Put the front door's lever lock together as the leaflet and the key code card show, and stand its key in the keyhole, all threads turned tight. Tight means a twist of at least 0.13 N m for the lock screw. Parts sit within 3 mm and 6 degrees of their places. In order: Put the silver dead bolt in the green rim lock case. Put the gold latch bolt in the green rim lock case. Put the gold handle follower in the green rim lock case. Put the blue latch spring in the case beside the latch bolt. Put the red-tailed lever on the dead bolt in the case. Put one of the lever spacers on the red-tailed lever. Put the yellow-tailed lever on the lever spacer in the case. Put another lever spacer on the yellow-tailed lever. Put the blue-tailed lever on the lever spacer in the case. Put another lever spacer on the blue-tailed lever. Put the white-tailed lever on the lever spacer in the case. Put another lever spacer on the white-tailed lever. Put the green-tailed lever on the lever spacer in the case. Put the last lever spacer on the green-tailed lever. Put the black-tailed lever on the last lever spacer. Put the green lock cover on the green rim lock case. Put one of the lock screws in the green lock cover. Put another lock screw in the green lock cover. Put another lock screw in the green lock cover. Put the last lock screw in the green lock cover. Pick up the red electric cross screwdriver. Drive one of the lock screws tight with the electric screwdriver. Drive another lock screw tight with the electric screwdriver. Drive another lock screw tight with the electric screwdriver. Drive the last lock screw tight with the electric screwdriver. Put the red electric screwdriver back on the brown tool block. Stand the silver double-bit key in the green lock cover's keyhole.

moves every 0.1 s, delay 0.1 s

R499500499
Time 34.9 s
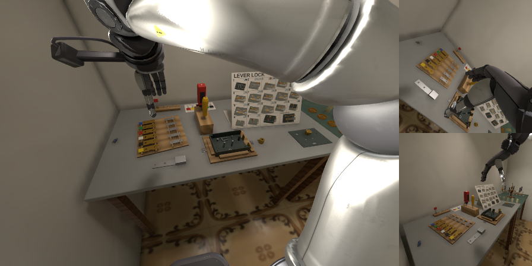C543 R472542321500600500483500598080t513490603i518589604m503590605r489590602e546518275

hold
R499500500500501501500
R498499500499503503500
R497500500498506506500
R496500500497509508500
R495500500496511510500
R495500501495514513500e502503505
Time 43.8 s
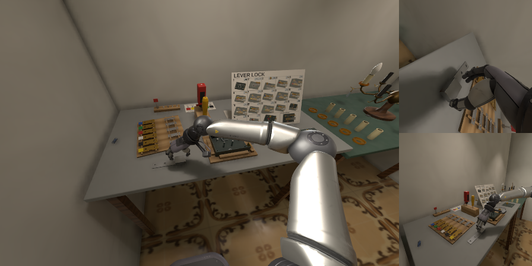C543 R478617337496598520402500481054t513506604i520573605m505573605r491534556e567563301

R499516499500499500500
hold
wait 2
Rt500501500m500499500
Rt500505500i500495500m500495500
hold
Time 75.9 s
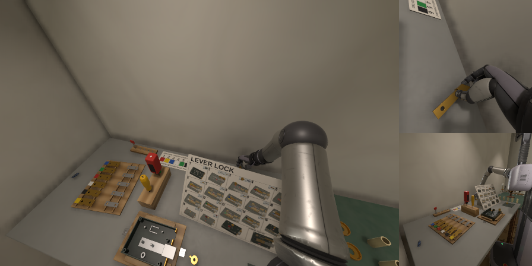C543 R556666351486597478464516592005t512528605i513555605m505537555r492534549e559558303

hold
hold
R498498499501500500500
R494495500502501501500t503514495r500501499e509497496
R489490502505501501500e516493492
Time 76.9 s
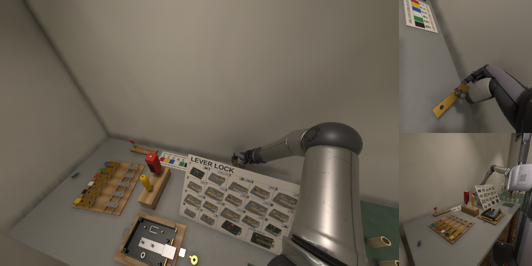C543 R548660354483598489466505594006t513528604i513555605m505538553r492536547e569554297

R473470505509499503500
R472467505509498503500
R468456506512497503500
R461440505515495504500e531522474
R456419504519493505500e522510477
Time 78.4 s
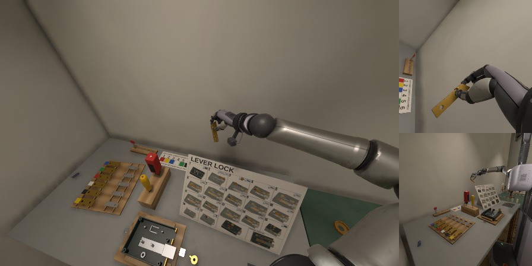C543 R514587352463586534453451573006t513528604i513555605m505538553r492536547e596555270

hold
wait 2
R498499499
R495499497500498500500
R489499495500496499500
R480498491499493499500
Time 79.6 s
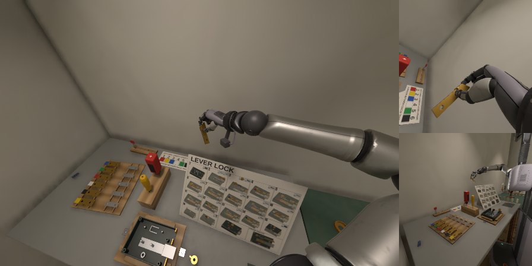C543 R501585345459587527441452565006t513528604i513555605m505538553r492536547e591549273

R436499464497482497500e458463516
R436502462497484497500e452462513
R437504462497486497500e446463510
R438508462498488497500e442465507
R441511462498490496500e439469504
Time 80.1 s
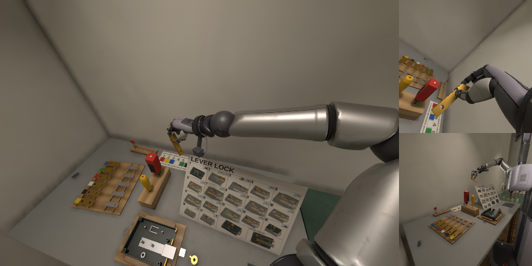C543 R474585330458590513424458549006t513528604i513555605m505538553r492536547e572532280

R444516463498493496500t502513496e438474501
R448521464497496496500e438480498
R454526466498499496500e439486496
R459529467498501496500e443492496
R465533468498503497500e448498498
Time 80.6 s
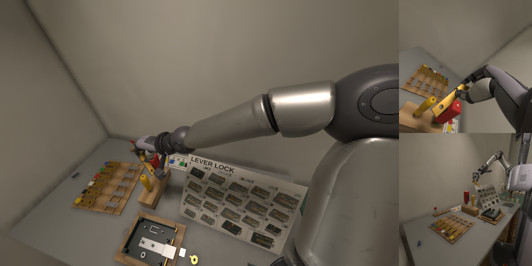C543 R453592316462592506417464542006t514528605i513555605m505538553r492536547e545521280

R471537469498504497500e453504502
R477541470498505497500e458510507
R483544470498506496500e464517513
R489545471498506496500e471523519
R495540473498505497500e479525521
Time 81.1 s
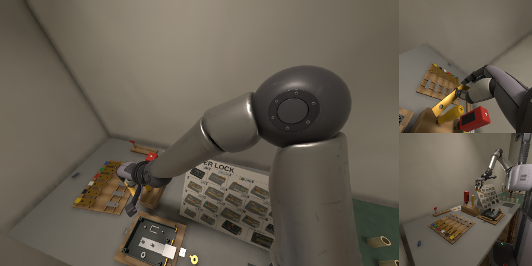C543 R439608302468594505417469547006t514528605i513555605m505538553r492536547e524523282

R499532478499503498500e486523519
R502523484499502498500e492518515
R502515489e495513511
R501507494
hold
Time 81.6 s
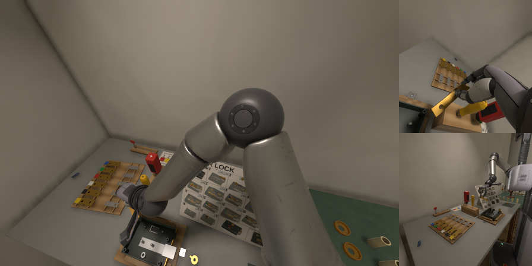C543 R437623292472596505419474552006t514528605i513555605m505538553r492536547e518532289

R500500499
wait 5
R500499500
hold
hold
R500499500500501500500
R500498500500502500500
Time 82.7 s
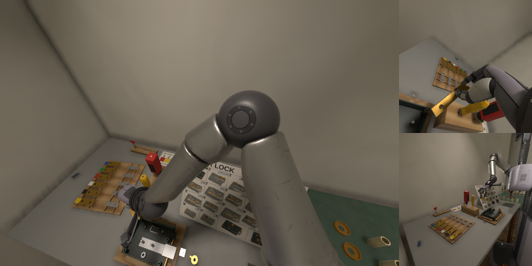C543 R438624292472596505419474552006t514528605i513555605m505538553r492536547e518533290

R499496501499505500500
R499494503499509499500
R498492505498514499500e492491487
R499490507498518499500e491490485
R500489509497522499500e491490485
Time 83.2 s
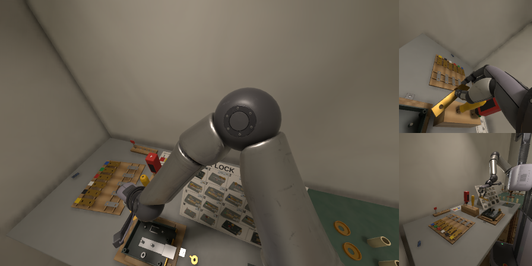C543 R437622293474596506426476563006t514528605i513555605m505538553r492536547e516531287

R503488510496526499500e491491485
R506487512496531499500e493494489
R510486513495538500500e496499496
R519486514493546500500e499505505
R528487512491554501500e502510513
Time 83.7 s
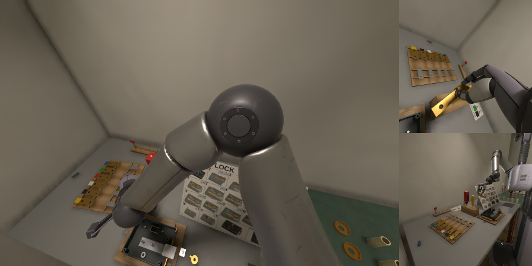C543 R440617299478597512462481590006t514528605i513555605m505538553r492536547e513528282

R539488508491558503500e505514518
R549490501491561504500e510517521
R556490492493561506500e515517522
R558489485494557507500e520515520
R556488480496549507500e524511517
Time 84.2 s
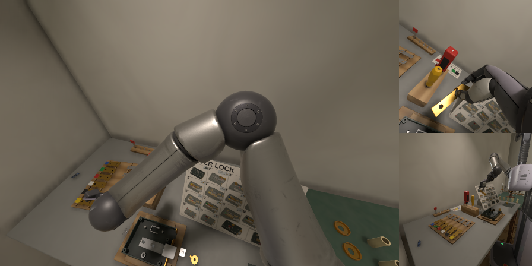C543 R459612300484598515547494588006t514528605i513555605m505538553r492536547e516533289

R550487479497541506500e525507513
R543487479498532505500e524505510
R534487481499524504500e522503507
R525490485500517503500e517502504
R515493491500510502500e511501502
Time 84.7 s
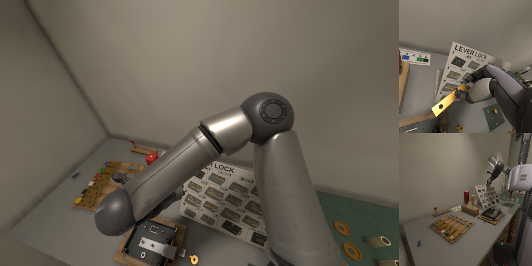C543 R477607292485597520584502554006t514528605i513555605m505538553r492536547e527536295

R507496496500505501500
hold
hold
hold
B497503495
B491510484
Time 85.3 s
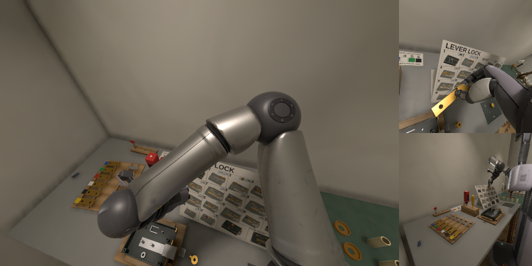C543 R481605290485597521589504546006t514528605i513555605m505538553r492536547e530536296

B482519468
R497499495 B475528453
B469536442
B465541435
B463543431
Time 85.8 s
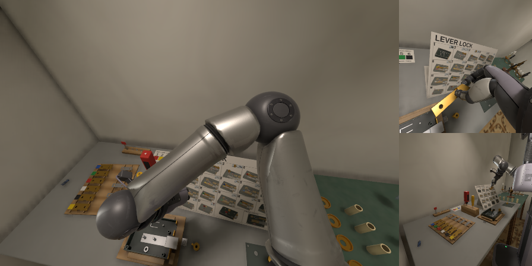C543 R481605289485597521588504546006t514528605i513555605m505538553r492536547e528536295

B464542431
B467539436
B471533445
Rt500513496i501487496 B477525457
B485517472
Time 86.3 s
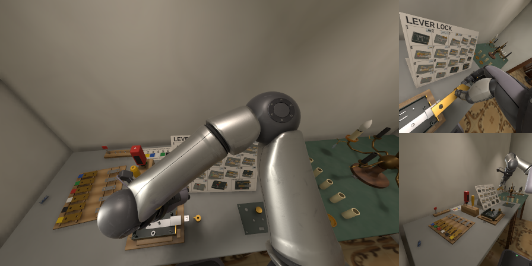C543 R481606290485597521588504546006t514528605i513555605m505538553r492536547e530536294

B494507488
hold
hold
hold
hold
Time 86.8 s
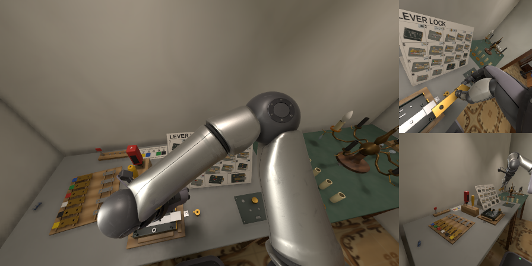C543 R481606290485597521589504546006t513528605i513555605m505538553r492536547e529536295

hold
hold
R500499500
hold
hold
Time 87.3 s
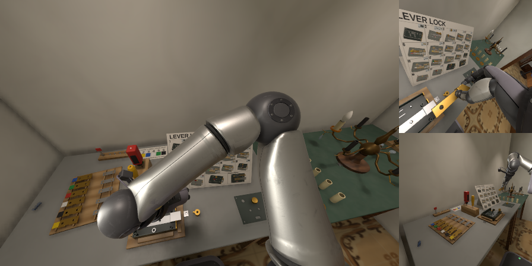C543 R481606290485597521589504546006t513528605i513555605m505538553r492536547e530536296

hold
R496513504e494497497
R493529510499501501500e487502499
R489546516498501502500
R487557520496502503500
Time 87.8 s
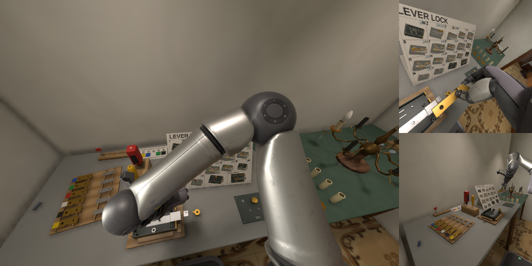C543 R479612292484597521589505546006t513528605i513555605m505538553r492536547e527536295

R486564522496502504500
R487567523495503505500
R487567522496502505500
R488565520496502504500
R490557515497501503500
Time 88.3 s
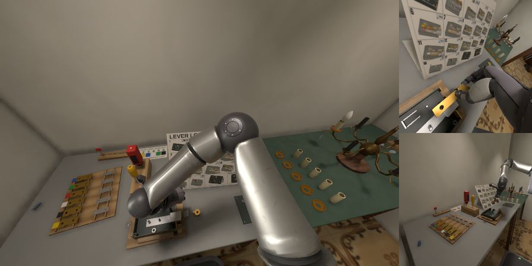C543 R474640302480597515590513542006t513528605i513555605m505538553r492536547e519551302

R494546509498501502500
R497528504
hold
hold
hold
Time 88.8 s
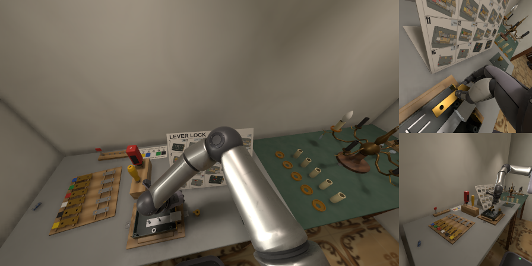C543 R471655305478597513590515541006t513528605i513555605m505538553r492536547e515563304

hold
R499499499502499501500
R499501498505496503500
R498503498506495503500
R499504498
R499505499
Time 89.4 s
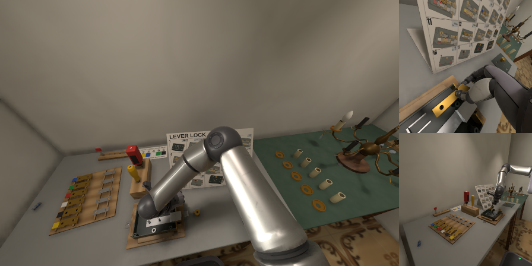C543 R471656305475595516588516544006t513528605i513555605m505538553r492536547e514562304

R500506499501500500500
R500507499501500500500
R500506499
R500506499
R500506500
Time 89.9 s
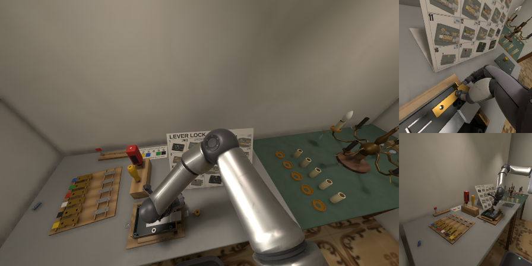C543 R471659305474595518588515546006t513528605i513555605m505538553r492536547e512564303

R500506500
R500506500
R500506499
R500507499
R499507499
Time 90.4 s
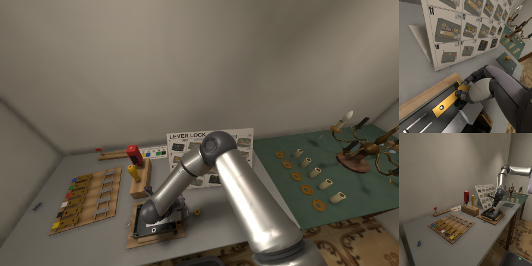C543 R471662305474595518588515546006t513528605i513555605m505538553r492536547e511566304

R499506499
R500504499
hold
hold
hold
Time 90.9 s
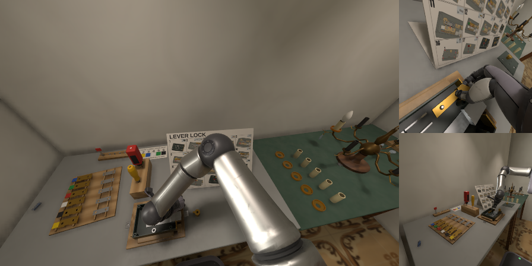C543 R471664305474595518588515546006t513528605i513555605m505538553r492536547e511568303

R500500500t501509498i501491498
Rt500502500i500498500
Rt500499500i500501500
Rt500498500i500502500
Rt500497500i500503500
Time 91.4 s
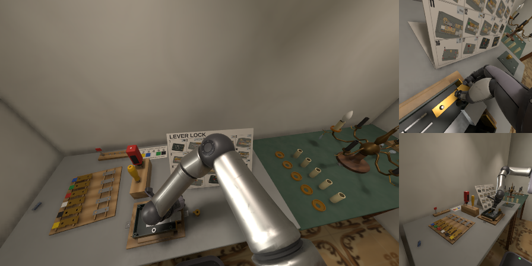C543 R471664305474595518588515546009t513526605i512557605m505538553r492536547e511568304

Rt500496500i500504500
Ri500503500
Ri500499500
Rt500496500i500499500m500499503r500499503
Rm500500505r500498505
Rm500500505r500498506
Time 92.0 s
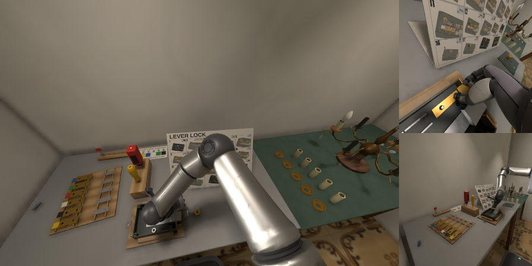C543 R471664305474595518588515546014t513521605i512559605m505537554r492535548e511568304

Rt500499499m500501504r500499505
R500497499m500501503r500500504
R500492499m500500502
R500485499m500500502
R499478499
